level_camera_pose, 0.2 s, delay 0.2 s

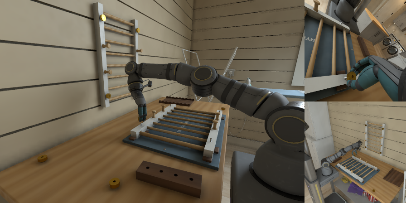R -47 225 609, -3 99 10, 29 10 -95, 20, tips 12 21 104, 20 54 105, 5 54 106. Base. Camera 309, 0 24 97, 100 0 0
R488556402497599510529510405020t500500500i500500500m500500500 B500500500

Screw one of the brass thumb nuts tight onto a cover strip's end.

R488559402497599510529510405005t502508498i498495498m500496498
